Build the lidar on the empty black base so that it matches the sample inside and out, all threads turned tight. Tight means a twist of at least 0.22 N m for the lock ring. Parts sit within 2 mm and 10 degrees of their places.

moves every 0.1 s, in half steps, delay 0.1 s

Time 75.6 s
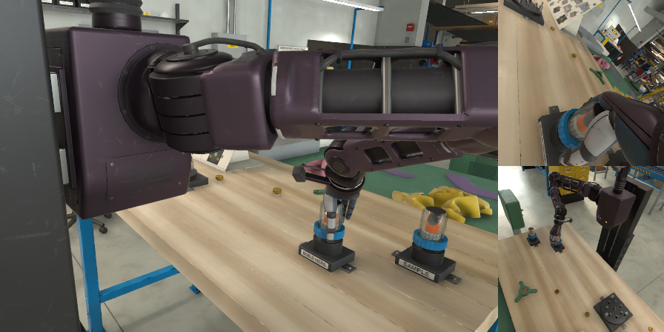C517 R541578408500600498505502600068t513499604i517579606m503579605r489580602l477578591e559501331

R505494505504442501500e497444534
R505496503502454499500e501488513
R502500501501456498500
R496500499500454500500e507552483
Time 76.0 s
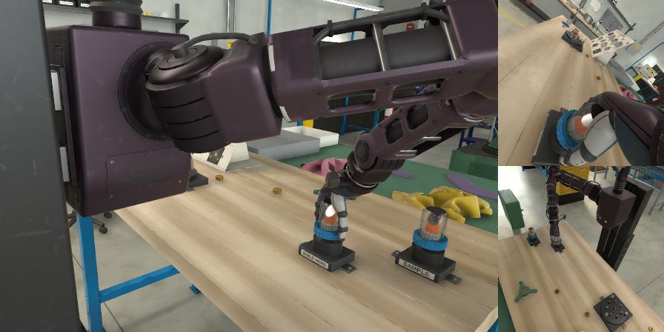C517 R542577409500600500464500593068t513499604i517579606m503579605r489580602l477578591e559496334

R496500499500436500500e508572488
R498498499500410500500
R498498501500392500500
R497498503502386501500
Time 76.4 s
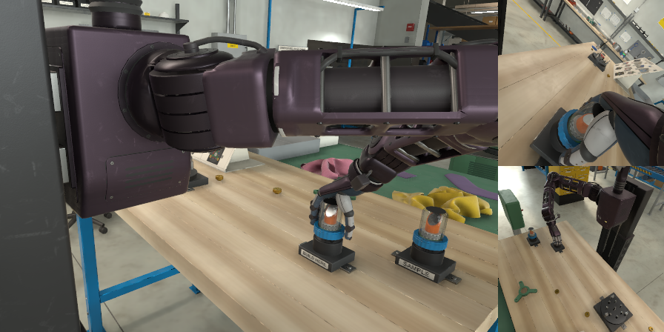C517 R542577408500600500417501556068t513499604i517579606m503579605r489580602l477578591e561508338

R495500503500386500500e506508593
R496500501500386500500e500488599
R498500501498386499500e491464609
R499500502499386498500e481452615
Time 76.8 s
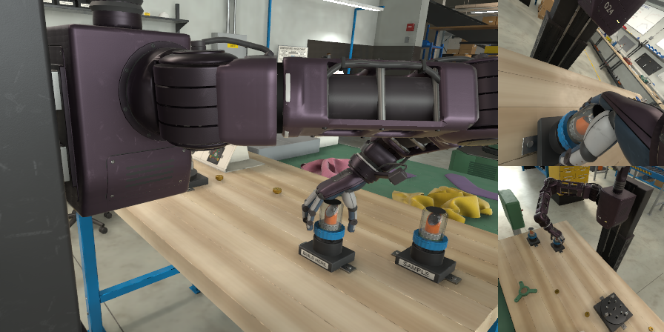C517 R541577409499600501401499488068t513499604i517579606m503579605r489580602l477578591e561507357

R499500502499386498500e467430615
R500498500501384498500e455424612
R501498498501386496500e449430596
R501498498501386496500t500504500i500499500m500497500r500497500l500497501e453446574
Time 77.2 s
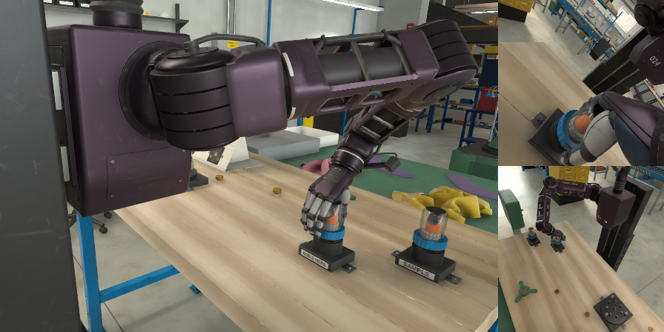C517 R541577409498600501440499420068t513499604i517579606m503579605r489580602l477578591e554494379

R501498498499386496500t500506500i500490500m500495500r500494500l500495501
R501498498499388498500t500506500m500495500l500495501e472474536
R498498499501420498500t500506500i500497499m500495500r500494500l499498500
R498498501501462498500t500501500i500503500m500495500r500495500l499501499
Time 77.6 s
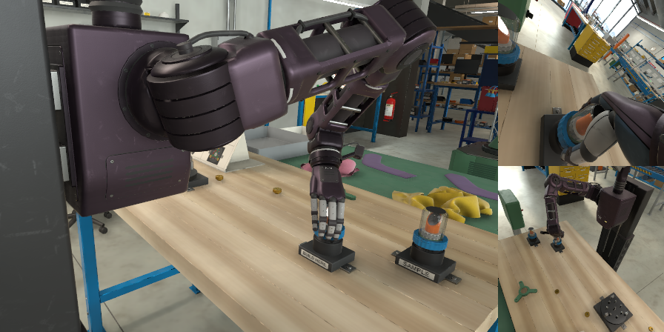C517 R541577409499600500518500402057t513504604i517573605m503573605r489573602l478569593e548488387

Rt499508500i500498500m500499500r500495500l499501499
Rt499516499i500492500m500498499l499502498
Rt500524498i500488500m500496500
Rt500522498m500494500
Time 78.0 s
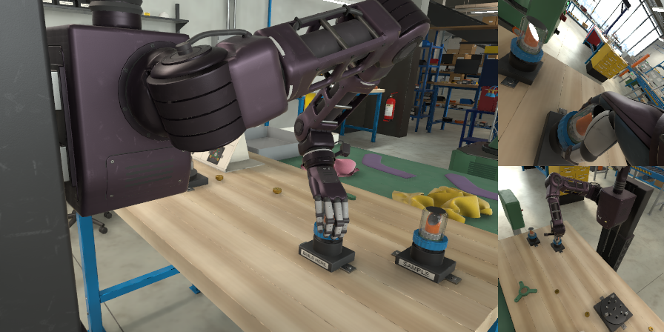C517 R542577409500600500522500402054t513506604i517573605m503573605r489569602l477569593e547488387

R499500498500530500500t500523497i500487499m500492499r500498500l500499499
R499500498500572500500t500522497e514516485
R499500498500602500500
R496500499500610500500e524518465
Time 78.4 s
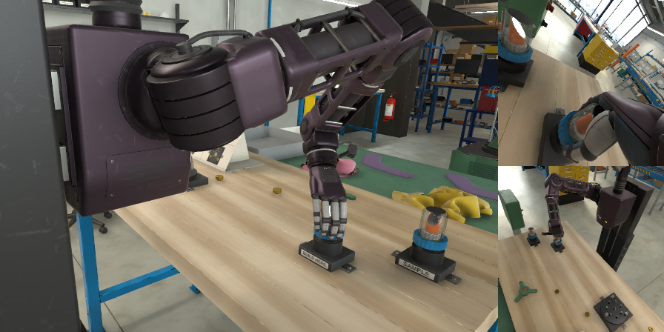C517 R542577409500600500491500400053t512507605i518572605m503573605r489568602l477569591e550490384

R496500499500610500500r500497500
R498500499500610500500e534524437
R498500501500610500500e540534413
R498500501500608500500e539544401
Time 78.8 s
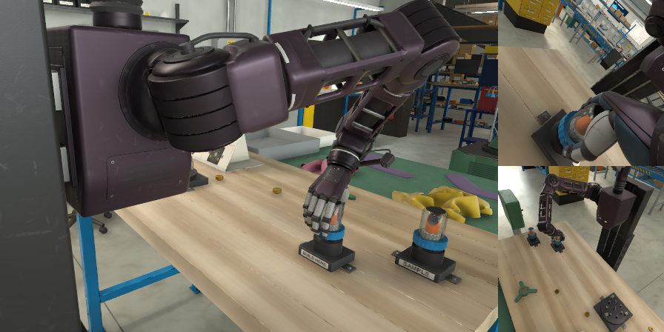C517 R542577409500600500423500436053t512507605i518572605m503573605r489567602l477569591e557495372

R498500501500608500500e534554389
R498500501500608500500e523552382
R498500501500610500500e512546385
R499500502500610500500
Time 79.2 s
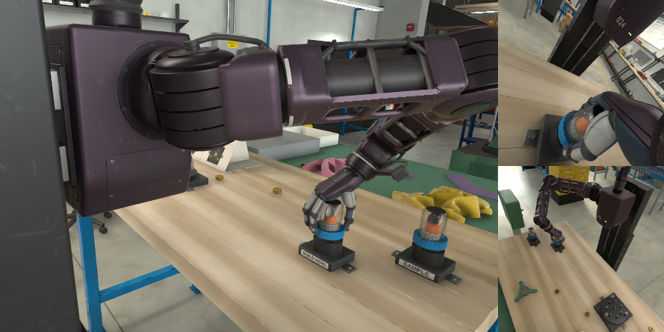C517 R541577409500600500400500508053t513507605i518573605m503573605r489567602l477569591e562505349

R499500502500610500500
R499500502500608500500e490498414
R501500502500598500500e489500433
R501500502501582498500
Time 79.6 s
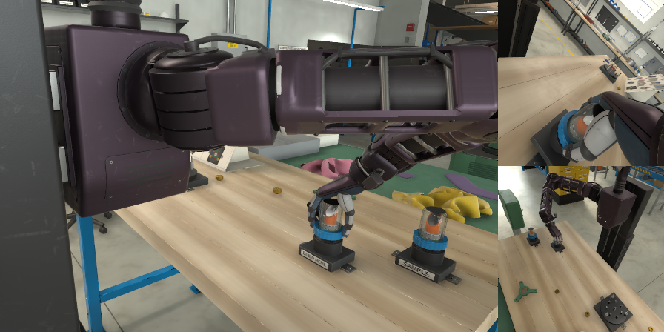C517 R541577409500600499440501580053t514507605i518573605m503573605r489567602l477569591e560505332

R500500500501570498500e492484475
R499500502500568500500e493512471
R499500502500570500500e493546463
R500500500500572500500
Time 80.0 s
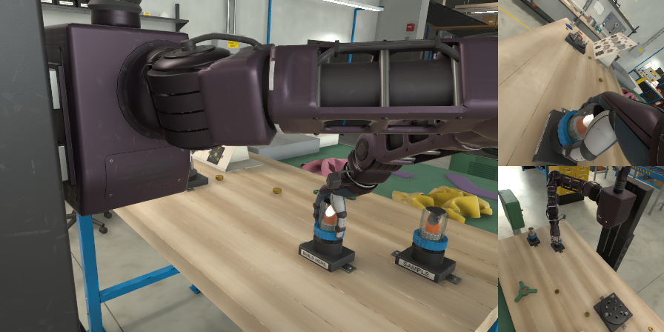C517 R541577409500600499486501599053t514507605i518573605m503573605r489566602l477569591e559508326

R500502500500582500500
R501500502501594498500
R501500502501606498500
R501500502500610500500t498522497i498486499m501492499r501499500e515522583
